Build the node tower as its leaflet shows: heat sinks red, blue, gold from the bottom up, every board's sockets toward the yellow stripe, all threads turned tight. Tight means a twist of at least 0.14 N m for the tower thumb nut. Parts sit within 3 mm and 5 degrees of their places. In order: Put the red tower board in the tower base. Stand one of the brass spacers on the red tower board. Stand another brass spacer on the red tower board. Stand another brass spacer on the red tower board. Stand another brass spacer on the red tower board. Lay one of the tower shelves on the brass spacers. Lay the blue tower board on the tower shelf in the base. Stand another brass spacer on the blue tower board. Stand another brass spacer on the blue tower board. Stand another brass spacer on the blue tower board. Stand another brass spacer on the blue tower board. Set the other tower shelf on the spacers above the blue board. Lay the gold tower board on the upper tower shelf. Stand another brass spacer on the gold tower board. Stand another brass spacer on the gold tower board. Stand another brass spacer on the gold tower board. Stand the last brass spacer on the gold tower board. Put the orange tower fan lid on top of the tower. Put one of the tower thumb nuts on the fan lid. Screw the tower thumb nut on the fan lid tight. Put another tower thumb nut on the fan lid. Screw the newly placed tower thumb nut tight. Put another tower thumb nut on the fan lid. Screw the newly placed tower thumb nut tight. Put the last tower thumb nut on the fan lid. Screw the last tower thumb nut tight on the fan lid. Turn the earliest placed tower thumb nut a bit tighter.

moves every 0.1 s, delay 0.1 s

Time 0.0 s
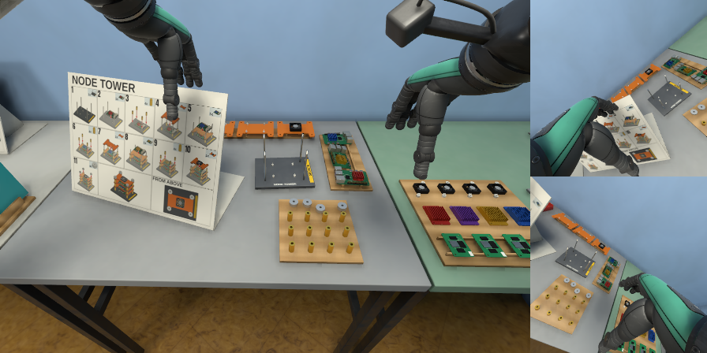C542 R549552325500600499507501600096t515488623i521606624m504606625r487607622l472604602e616537261 L467542347500600499492499400096t515512623i521394624m504394625r487393622l472396602e398533286 E505534

hold
L497501498500501500500
L493503495500502500500
L484507490500504500500
L475512485500507500500
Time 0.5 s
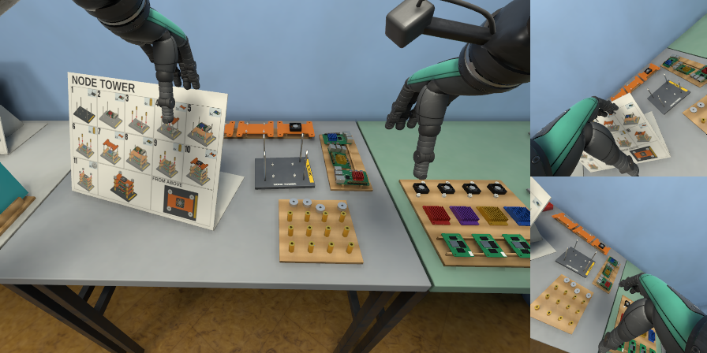C543 R549552325500600499507501600096t515488623i521606624m504606625r487607622l472604602e616537261 L465544346500600500489500401096t515512623i521394624m504394625r487393622l472396602e396533284 E505534

L467516480500509500500
L462518477500510500500
L460519475500510500500
L460519475499511500500
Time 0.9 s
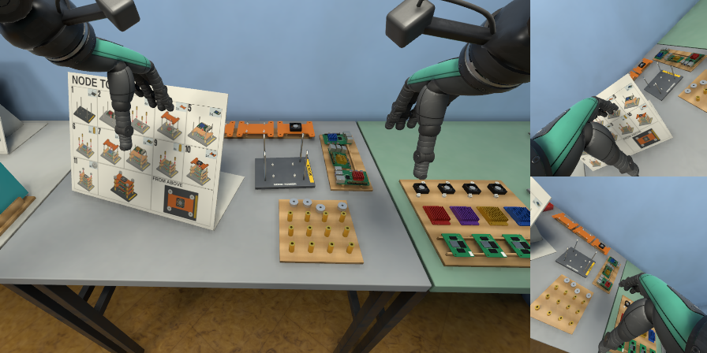C543 R549552325500600499507501600096t515488623i521606624m504606625r487607622l472604602e616537261 L451551337500600500476500403096t515512623i521394624m504394625r487393622l472396602e384536270 E505534

L460519475499511500500
L459519475499511500500
L459519475500511500500
L459519476500511500500
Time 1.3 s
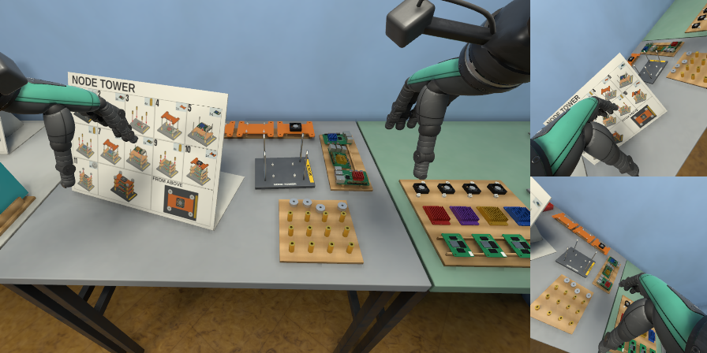C542 R549552325500600499507501600096t515488623i521606624m504606625r487607622l472604602e616537261 L433559326500600500461500408096t515512623i521394624m504394625r487393622l472396602e373531243 E505534

L461518477500510500500e501484450
L465517479499509500500
L473513484499507500500
L482509490500505500500
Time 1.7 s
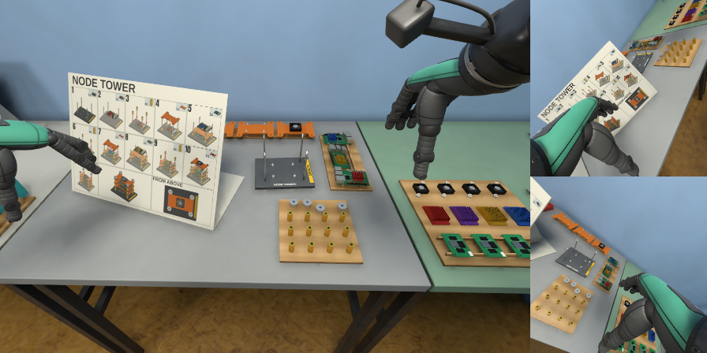C542 R549552325500600499507501600096t515488623i521606624m504606625r487607622l472604602e616537261 L418567317500600500448500415096t515512623i521394624m504394625r487393622l472396602e373524221 E505534

L491504495
hold
L499500499
hold
L500500500
hold
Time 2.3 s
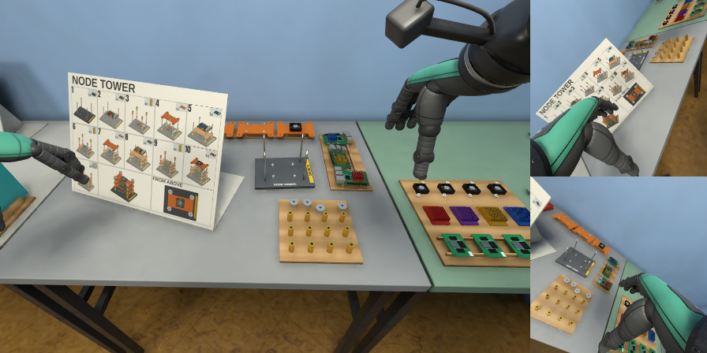C542 R549552325500600499507501600096t515488623i521606624m504606625r487607622l472604602e616537261 L414568315500600500445500416096t515512623i521394624m504394625r487393622l472396602e373522216 E505534

R500498499 L500499500
R500493499e498501501 L500494499e500491500
R500486499e495498501 L500486499e500481499
R500479499501500500500e494491500 L500479499e500473499
R500475498e493489501 L500475499e499473500
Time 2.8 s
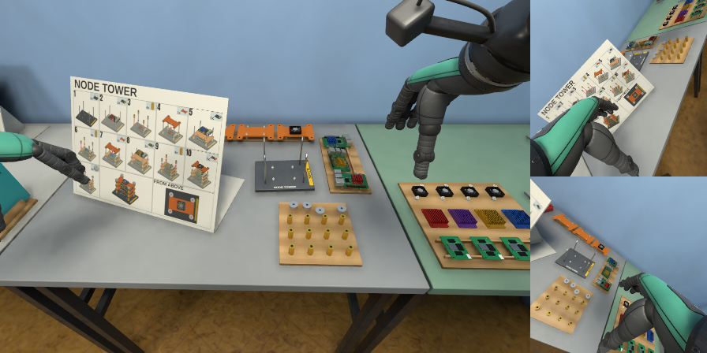C542 R549552326500600500507500600096t515488623i521606624m504606625r487607622l472604602e615540262 L414568316500600500445500416096t515512623i521394624m504394625r487393622l472396602e374522217 E505534

R500474499e492487501 L500473499e499475500
R500476500e493485500 L500475500e499476500
R500480500e495485499 L500479500e499477500
R500483500e496486498 L500483500e499480501
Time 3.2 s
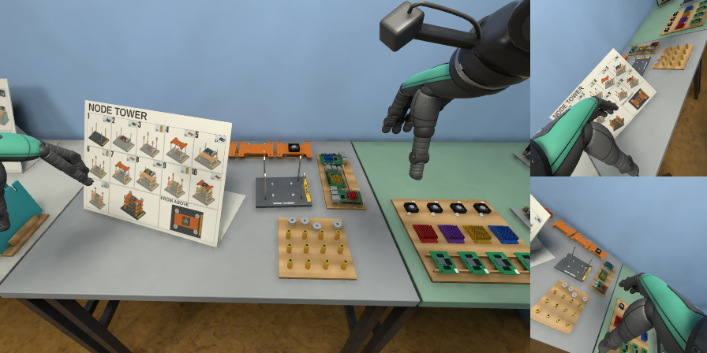C540 R549551329500600500507500600096t515488623i521606624m504606625r487607622l472604602e612545267 L415567320500600500445500416096t515512623i521394624m504394625r487393622l472396602e373521221 E505534

R500482500e495486499 L500482501e499480501
R500482501e495486499 L500482501e499480501
R500483501e495487498 L500483500e499480501
R500483500499500500500e495487498 L500482500e499478501
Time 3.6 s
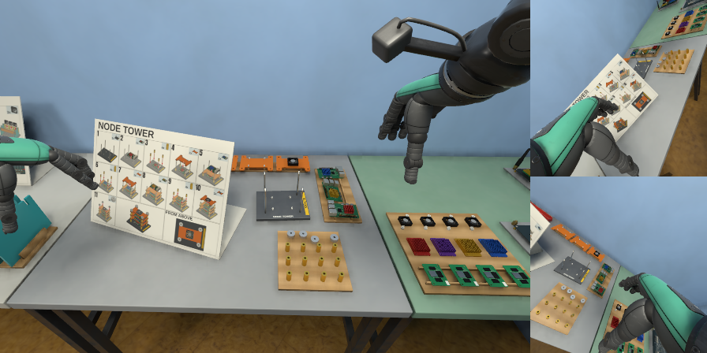C538 R550552333500600500507500600096t515488623i521606624m504606625r487607622l472604602e611548269 L415569323500600500445500416096t515512623i521394624m504394625r487393622l472396602e373521224 E505534

R500485500e495488497 L501485500e499476501
R501492501e495495498 L501491500e500482502
Re496502500 Le500491501
L500501500
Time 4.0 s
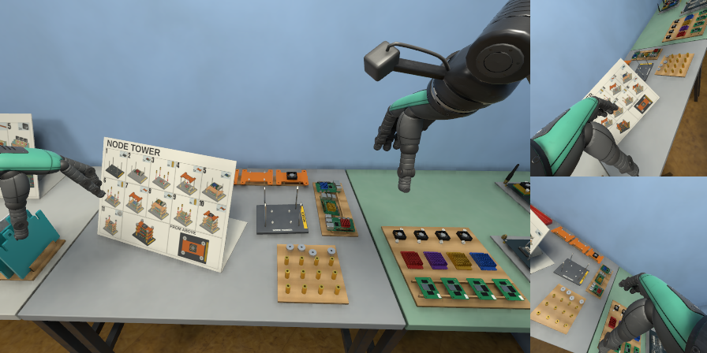C536 R550556336500600500507500600096t515488623i521606624m504606625r487607622l472604602e609553271 L415572326500600500445500416096t515512623i521394624m504394625r487393622l472396602e373522228 E505534

hold
hold
hold
R500499499 B502500503
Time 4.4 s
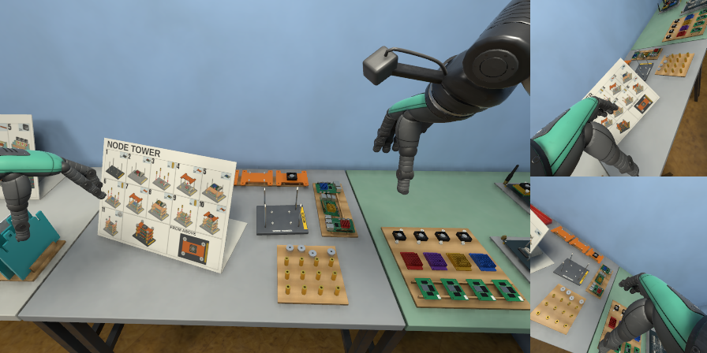C537 R550556336500600499507501600096t515488623i521606624m504606625r487607622l472604602e608554271 L415573326500600500445500416096t515512623i521394624m504394625r487393622l472396602e373522227 E505534

L500499500 B508499512
B516499525
B525498537
B532498547
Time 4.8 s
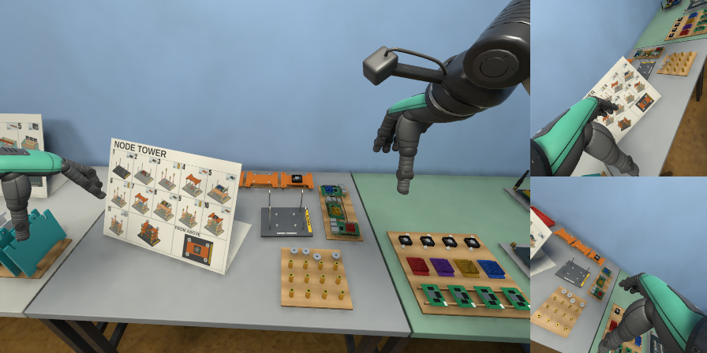C536 R550556336500600500507500600096t515488623i521606624m504606625r487607622l472604602e608554273 L415572326500600500445500416096t515512623i521394624m504394625r487393622l472396602e373522229 E505534

B537498554
B538498556
B536498554
B532498549
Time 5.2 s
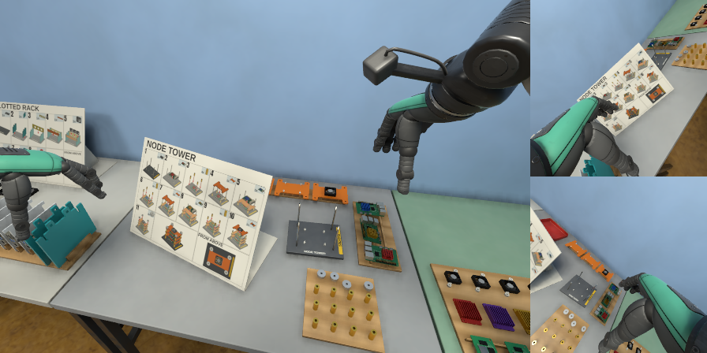C537 R550556336499600499507501600096t515488623i521606624m504606625r487607622l472604602e608554271 L415573326500600500445500416096t515512623i521394624m504394625r487393622l472396602e373522227 E505534

B526499540
B518499528
B509499514
hold
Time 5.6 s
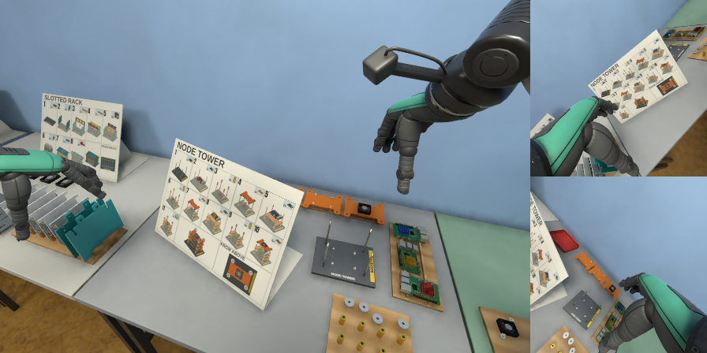C537 R550556336500600499507501600096t515488623i521606624m504606625r487607622l472604602e608554270 L415573326500600500445500416096t515512623i521394624m504394625r487393622l472396602e373522226 E505534

hold
hold
hold
hold
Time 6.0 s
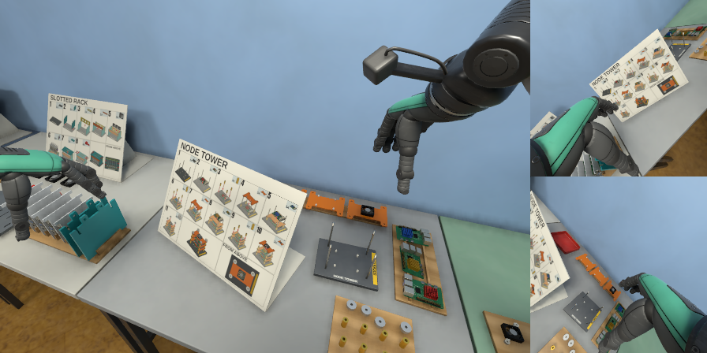C536 R550556336500600500507500600096t515488623i521606624m504606625r487607622l472604602e608554272 L415572326500600500445500416096t515512623i521394624m504394625r487393622l472396602e373522228 E505534

hold
hold
hold
hold
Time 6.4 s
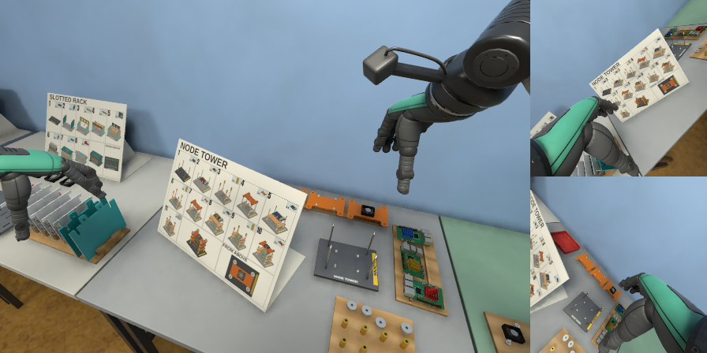C537 R550556336500600499507501600096t515488623i521606624m504606625r487607622l472604602e608554271 L415573326500600500445500416096t515512623i521394624m504394625r487393622l472396602e373522227 E505534

hold
Ri501500500r500487501l500497502
Ri502500500m501500500r500460494l502476507
Ri502500500m502500500r502439468l506444494
